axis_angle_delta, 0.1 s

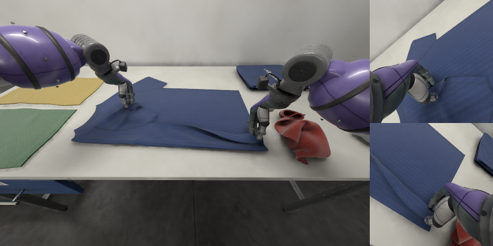R 465 -239 839, -50 3 -87, 86 -5 -50, 23, tips 15 28 124, 21 66 126, 4 66 125, -12 66 121. L 634 241 838, -26 1 -97, -97 5 26, 22, tips 15 -28 125, 21 -65 125, 4 -65 126, -12 -66 122. Base. Head 0 46. Camera 205 0 1159, 70 0 -72, 0 -100 0

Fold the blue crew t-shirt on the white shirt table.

right position: 0.2 0.0 0.2; gripper: 2.8; thumb: 0.0 -0.2 0.0; index: 0.0 0.2 0.0; middle: 0.0 0.2 0.0; ring: 0.0 0.2 0.0
left position: 0.1 0.0 0.2; gripper: 2.7; thumb: 0.0 0.1 0.0; index: 0.0 -0.1 0.0; middle: 0.0 -0.1 0.0; ring: 0.0 -0.1 0.0
base: 0.0 0.0 0.0
head: -0.1 0.0
